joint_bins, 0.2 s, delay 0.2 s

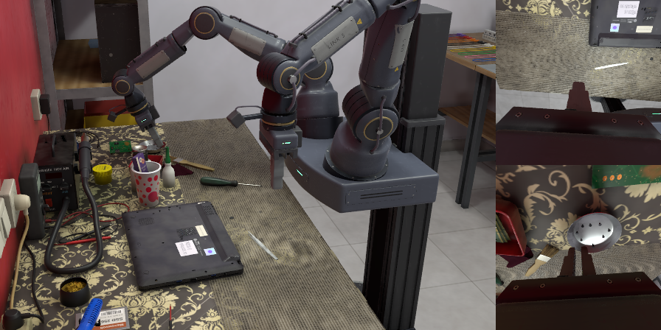R joints 13 62 -11 58 -16 79 -10, 509 -371 40, -42 0 -91, 0 -100 0, 10. L joints -3 3 -26 111 -20 59 -14, 340 383 233, 0 1 -100, 0 -100 -1, 0. Torso joints 499. Base. Camera 653 1405 747, -22 -89 -41, -97 24 1

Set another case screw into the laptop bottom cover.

133 126 127 129 127 127 123 23 128 128 128 128 128 128 128 0 128 128 128 128
